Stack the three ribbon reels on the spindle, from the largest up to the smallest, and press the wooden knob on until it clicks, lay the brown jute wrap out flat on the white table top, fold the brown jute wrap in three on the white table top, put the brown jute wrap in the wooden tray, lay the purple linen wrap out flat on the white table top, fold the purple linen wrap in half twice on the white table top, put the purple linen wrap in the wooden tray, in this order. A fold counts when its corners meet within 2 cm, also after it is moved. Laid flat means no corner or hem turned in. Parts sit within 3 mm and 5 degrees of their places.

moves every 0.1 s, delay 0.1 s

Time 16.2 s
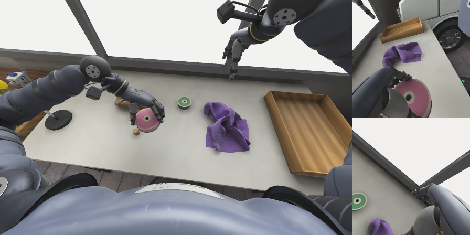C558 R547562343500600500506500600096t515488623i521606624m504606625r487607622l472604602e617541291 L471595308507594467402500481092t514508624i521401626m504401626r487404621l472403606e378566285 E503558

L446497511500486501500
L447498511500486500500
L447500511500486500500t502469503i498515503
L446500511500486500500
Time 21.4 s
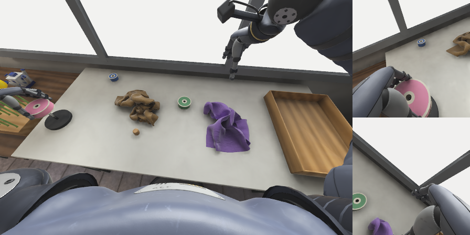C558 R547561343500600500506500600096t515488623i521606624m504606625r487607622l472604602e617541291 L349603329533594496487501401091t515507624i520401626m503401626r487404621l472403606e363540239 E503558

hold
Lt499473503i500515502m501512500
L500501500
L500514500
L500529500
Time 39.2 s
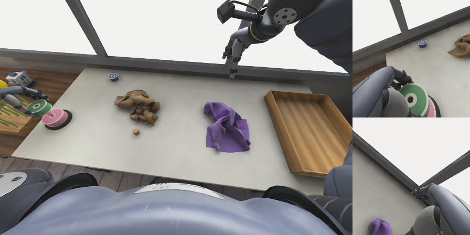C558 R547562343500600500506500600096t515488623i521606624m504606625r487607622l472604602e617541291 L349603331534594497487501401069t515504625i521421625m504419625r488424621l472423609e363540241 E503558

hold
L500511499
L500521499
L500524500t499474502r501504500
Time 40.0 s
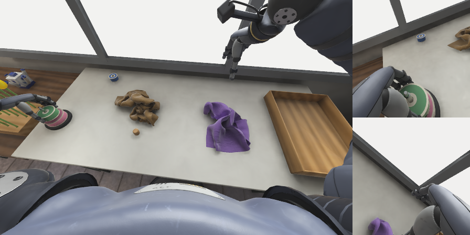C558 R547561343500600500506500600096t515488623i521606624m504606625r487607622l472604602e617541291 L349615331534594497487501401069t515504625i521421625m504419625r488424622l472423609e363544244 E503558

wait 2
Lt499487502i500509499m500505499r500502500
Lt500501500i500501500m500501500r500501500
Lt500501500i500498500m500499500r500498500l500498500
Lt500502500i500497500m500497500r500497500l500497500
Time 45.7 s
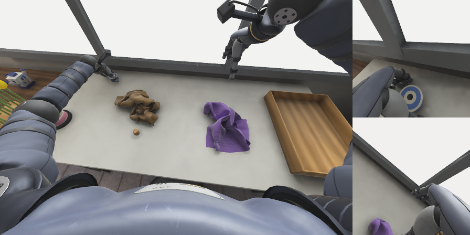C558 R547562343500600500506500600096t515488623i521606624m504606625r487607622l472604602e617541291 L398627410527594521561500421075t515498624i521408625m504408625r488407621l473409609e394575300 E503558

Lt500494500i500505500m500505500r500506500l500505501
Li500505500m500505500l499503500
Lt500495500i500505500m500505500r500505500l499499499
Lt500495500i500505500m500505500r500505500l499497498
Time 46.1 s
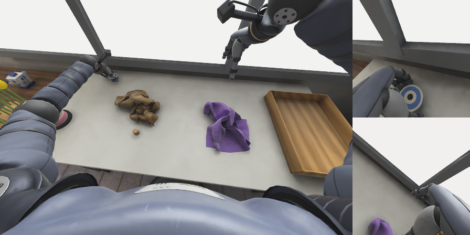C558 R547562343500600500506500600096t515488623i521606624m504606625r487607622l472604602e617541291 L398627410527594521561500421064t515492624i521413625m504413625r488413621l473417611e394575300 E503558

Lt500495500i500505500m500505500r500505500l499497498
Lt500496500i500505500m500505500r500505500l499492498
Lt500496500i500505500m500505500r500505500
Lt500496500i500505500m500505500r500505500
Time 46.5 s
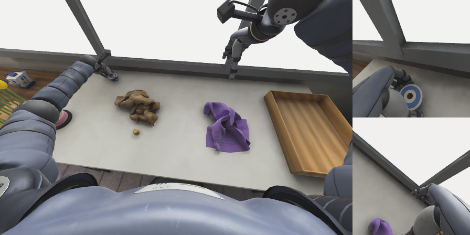C558 R547562343500600500506500600096t515488623i521606624m504606625r487607622l472604602e617541291 L398627410527594521561500421053t515487624i521419625m504419625r488419621l473414610e394575300 E503558

Lt500501500i500505500m500501500r500505500
Lt500501500i500505500m500499500r500505500
Lt500494500i500502500m500502500
Lt501480497i500507499m500505499
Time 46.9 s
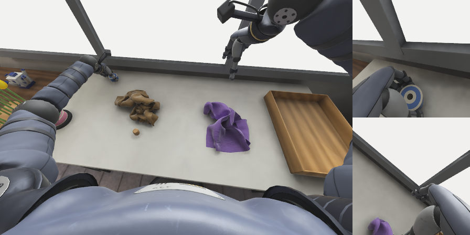C558 R547562343500600500506500600096t515488623i521606624m504606625r487607622l472604602e617541291 L398627410527594521561500421051t515488624i521424625m504420625r488425621l472410609e394575300 E503558

Lt502469493i500512497m500509498l500501500
Lt502468492i499516497m500509498
Lt502469492i499518496m501512497r500504499l500501500
Ll500502501
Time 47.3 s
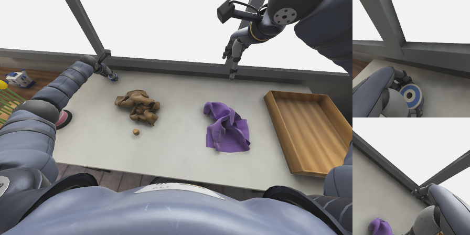C558 R547562343500600500506500600096t515488623i521606624m504606625r487607622l472604602e617541291 L398627410527594521561500421046t516483624i521423625m503420625r488426621l472411609e394575300 E503558

hold
hold
L500488500l500499500
L500476500
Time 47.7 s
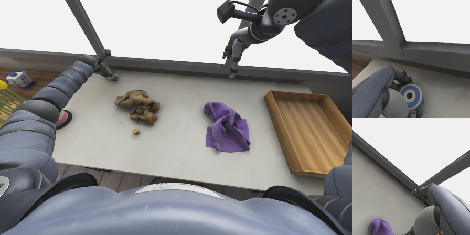C558 R547562343500600500506500600096t515488623i521606624m504606625r487607622l472604602e617541291 L398627410527594520561500421046t516483624i521423625m504421625r488427621l472413610e394575300 E503558

L499466500
L500464500
L500470499
L501478500
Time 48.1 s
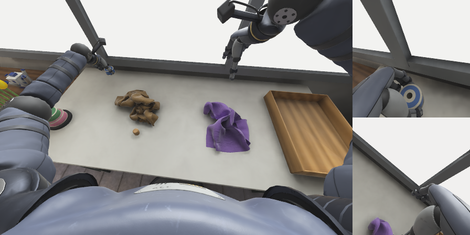C558 R547562343500600500506500600096t515488623i521606624m504606625r487607622l472604602e617541291 L398612410527594521561500421046t516483624i521423625m504421625r488427621l472412610e391570300 E503558

L500488500
hold
hold
hold
L500482499
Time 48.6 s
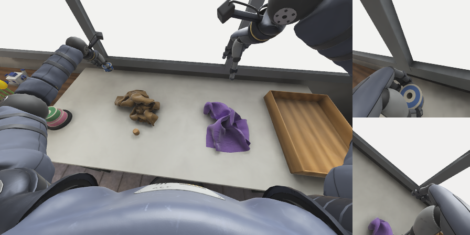C558 R547562343500600500506500600096t515488623i521606624m504606625r487607622l472604602e617541291 L398608410527594521561500421046t516483624i521423625m504421625r488427621l472412610e391568300 E503558

L497466496
L486465484501504500500t500469492e481485486
L475476470500509500500
L467487462500512500500
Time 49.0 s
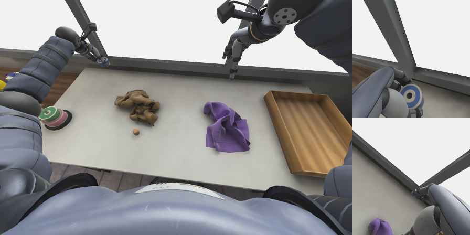C558 R547562343500600500506500600096t515488623i521606624m504606625r487607622l472604602e617541290 L395597407527594521559501419046t516483624i521423625m504421625r488427621l472412610e386564297 E503558

L465496459500513499500
L464500458500513499500
L465500458500513500500
L465499458500513500500
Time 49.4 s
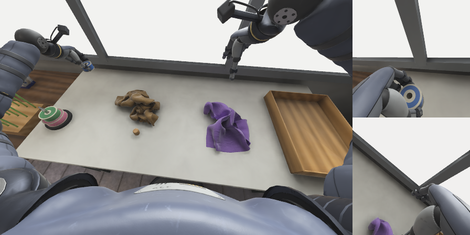C558 R547562343500600500506500600096t515488623i521606624m504606625r487607622l472604602e617541291 L381594389531594515543501410046t515483624i521424625m504421625r488427621l472412610e374562280 E503558

L465499459500513500500
L465500459499513500500
L465500459499513500500
L465499458500513500500
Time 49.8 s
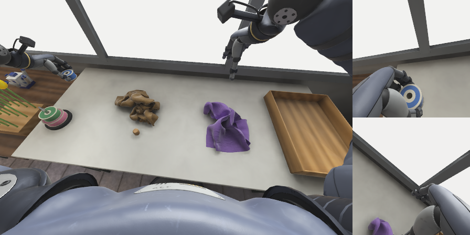C558 R547562343500600500506500600096t515488623i521606624m504606625r487607622l472604602e617541291 L366594371533594509525501403046t515483624i521424625m504421625r488427621l472412610e366557264 E503558

L465499458500513499500
L466500458500513499500
L466500459500513500500
L467499461499512500500
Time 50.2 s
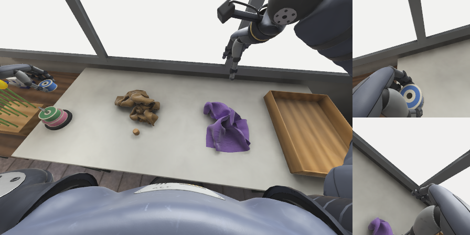C558 R547562343500600500506500600096t515488623i521606624m504606625r487607622l472604602e617541291 L350594352534594503506501400046t515483624i521424625m504421625r488427621l472412610e363550254 E503558

L471499465499511500500
L479500474500509500500
L487501483500506500500
L494501492
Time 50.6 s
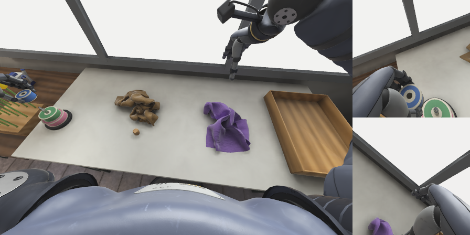C558 R547562343500600500506500600096t515488623i521606624m504606625r487607622l472604602e617541291 L337594337534594497490501401046t515483624i521424625m504421625r488427621l472412610e363549252 E503558

hold
hold
hold
L511500495502500501500
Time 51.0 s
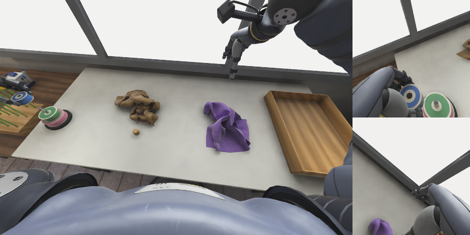C558 R547562343500600500506500600096t515488623i521606624m504606625r487607622l472604602e617541291 L336594335534594496487500401046t515483624i521424625m504421625r488427621l472412610e363549252 E503558

L522501489504500501500e497469467
L529503484505500501500
L529505484506500500500
L518509488506500499500
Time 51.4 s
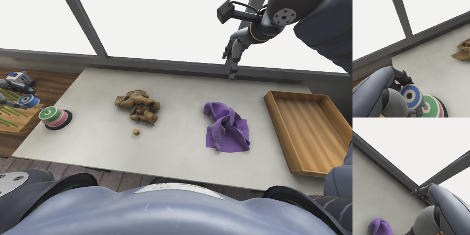C558 R547562343500600500506500600096t515488623i521606624m504606625r487607622l472604602e617541291 L345595330533594502487506401046t515483624i521424625m504421625r488427621l472412610e363539242 E503558

L506510494507500499500
L500509498504500499500
L500508499e499507499
L501507499e499509498
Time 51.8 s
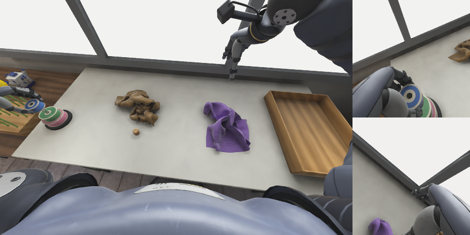C558 R547562343500600500506500600096t515488623i521606624m504606625r487607622l472604602e617541291 L348599328534594509487514402046t515483624i521424625m504421625r488427621l472412610e364535235 E503558

L501507499
L500506499
L500504500
L500503501500500500500
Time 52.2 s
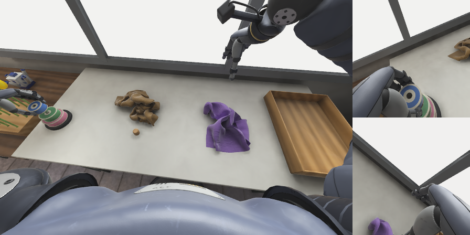C558 R547562343500600500506500600096t515488623i521606624m504606625r487607622l472604602e617541291 L348602328534594509487514402046t515483624i521424625m504421625r488427621l472412610e363538235 E503558

L500502502
L501502504496500500500
L501502504492500501500
L500502504491500501500
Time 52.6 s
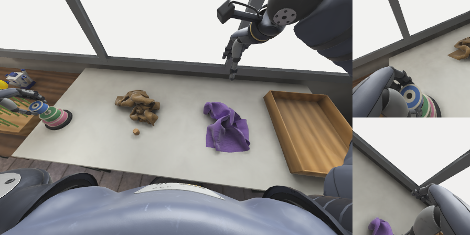C558 R547562343500600500506500600096t515488623i521606624m504606625r487607622l472604602e617541291 L348603329534594505487510401046t515483624i521424625m504421625r488427621l472412610e363538237 E503558

L500501502492500501500
L501501501495500501500
L500502499
L500501499
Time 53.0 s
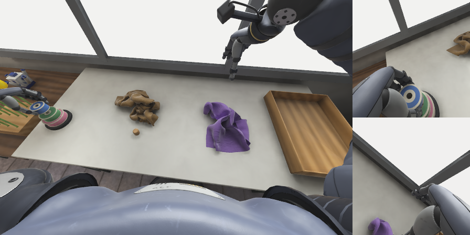C558 R547562343500600500506500600096t515488623i521606624m504606625r487607622l472604602e617541291 L348603329532595496487500401046t515483624i521424625m504421625r488427621l472412610e363540240 E503558

hold
hold
L500506500
L500513500
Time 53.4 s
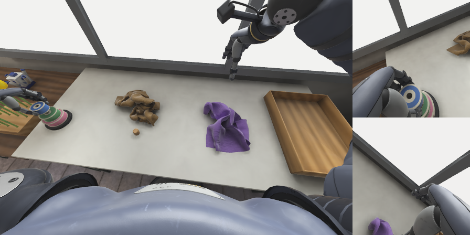C558 R547562343500600500506500600096t515488623i521606624m504606625r487607622l472604602e617541291 L348604329532595496487500401046t515483624i521424625m504421625r488427621l472412610e363540240 E503558

L500514500
L500511500
L500506500
hold
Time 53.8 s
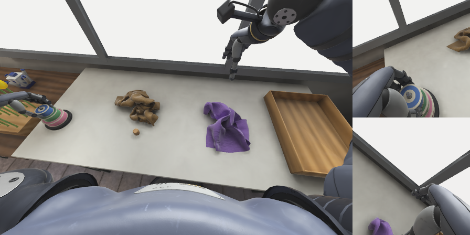C558 R547562343500600500506500600096t515488623i521606624m504606625r487607622l472604602e617541291 L348610329532594496487500401046t515483624i521424625m504421625r488427621l472412610e363541241 E503558

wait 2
Lt501484497i500509499m500506499r500502500
Lt499500500i500501500m500501500r500501500l500499500
Lt500501500i500498500m500499500r500498500
Lt500502500i500497500m500497500r500497500l500497499
Lt500502500i500496500m500496500r500495500l500496499
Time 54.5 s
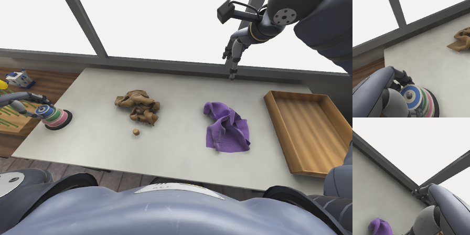C558 R547562343500600500506500600096t515488623i521606624m504606625r487607622l472604602e617541291 L348610329532595496487500401050t515486624i521423625m504420625r488427621l472411609e363541241 E503558

Lt500508500i500492500m500492500r500489500l500493497
Lt500511500i500490500m500490500r500486500l500491496
Lt500509500m500494500l500493497
Lt500504500r500494500l499496498
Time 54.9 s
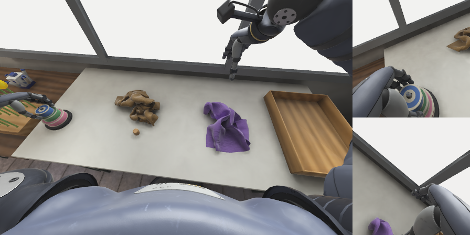C558 R547562343500600500506500600096t515488623i521606624m504606625r487607622l472604602e617541291 L348610329532595496487500401064t515493624i521414625m504412625r488416621l473407608e363541241 E503558

Ll500501500
Ll500503501
Ll500502501
Ll499500500
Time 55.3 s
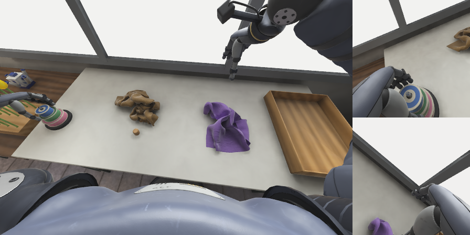C558 R547562343500600500506500600096t515488623i521606624m504606625r487607622l472604602e617541291 L348610329532595496487500401072t515497624i521411625m504410625r487410621l473408608e363541241 E503558

Ll499499500
hold
L501494500
L501482500
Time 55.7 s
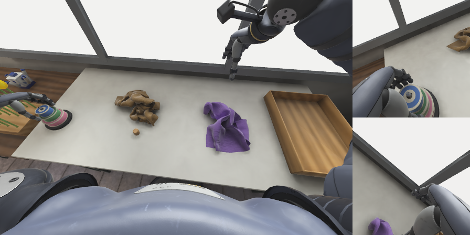C558 R547562343500600500506500600096t515488623i521606624m504606625r487607622l472604602e617541291 L348610329532595496487500401071t515497624i521411625m504410625r487410621l472408608e363541241 E503558

L500471500
L500465500
L500466499
L500473499
